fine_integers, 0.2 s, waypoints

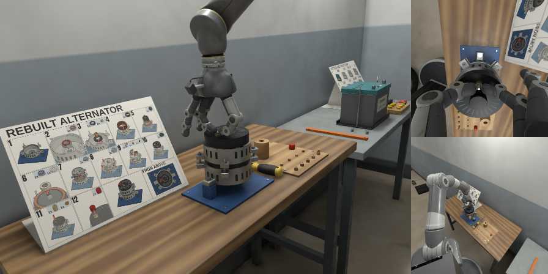R 577 -311 175, 0 0 -100, 41 -91 0, 9, tips 0 -19 158, 30 95 176, 0 14 160, -30 97 176. Base. Camera 900 428 433, -34 -88 -31, -92 38 -7
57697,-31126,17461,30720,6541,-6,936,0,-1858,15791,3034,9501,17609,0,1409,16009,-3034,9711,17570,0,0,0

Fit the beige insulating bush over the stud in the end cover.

57718,-31136,17342,30708,6539,10,0,0,-1553,15612,3034,9465,17625,0,1000,15836,-3034,9675,17588,6,0,-3
